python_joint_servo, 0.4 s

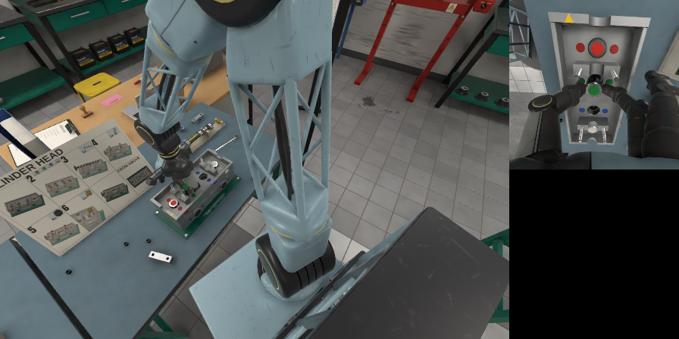R joints 10 12 24 134 -8 36 3, 485 95 130, 0 0 -100, 96 30 0, 25, tips 0 -26 175, 30 96 176, 0 23 178, -30 97 176. Torso joints 476. Base. Camera -1 158 780, 48 -37 -79, -61 -79 0
arm.servo_j([0.171, 0.203, 0.420, 2.340, -0.135, 0.624, 0.052])
arm.gripper.move(0.025)
arm.move_thumb(0.000, -0.026, 0.175)
arm.move_index(0.030, 0.096, 0.176)
arm.move_middle(0.000, 0.023, 0.178)
arm.move_ring(-0.030, 0.097, 0.176)
torso.move(0.476)
base.move(0.000, 0.000, 0.000)

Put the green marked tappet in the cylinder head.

arm.servo_j([0.207, 0.213, 0.455, 2.349, -0.149, 0.595, 0.062])
arm.gripper.move(0.011)
arm.move_thumb(0.000, -0.016, 0.173)
arm.move_middle(0.000, 0.008, 0.173)
